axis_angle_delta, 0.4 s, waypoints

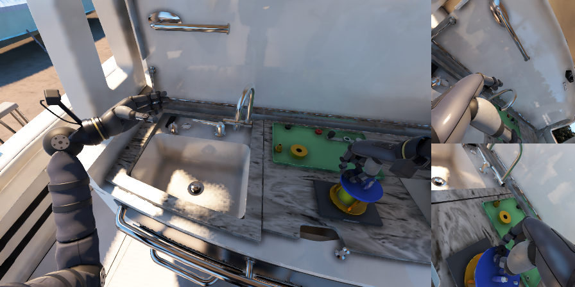R 470 -305 120, -1 0 -100, 88 47 -1, 7, tips 15 31 124, 16 63 126, 6 44 64, -10 42 58, -21 41 52. L 519 204 256, 14 -99 7, -99 -13 7, 96, tips 15 12 123, 21 -106 124, 4 -106 125, -13 -107 122, -28 -104 102. Base. Camera 130 10 542, 69 9 -72, 12 -99 0

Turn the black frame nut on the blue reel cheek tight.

right position: 0.0 -0.1 0.0; rotation: -0.01 0.00 -1.00 39.4; gripper: 0.0; thumb: 0.1 1.3 -0.4; index: 0.2 -1.7 -0.6; middle: 0.0 0.0 -0.1; ring: 0.0 0.1 -0.2; little: 0.0 0.1 -0.2
base: 0.0 0.0 0.0
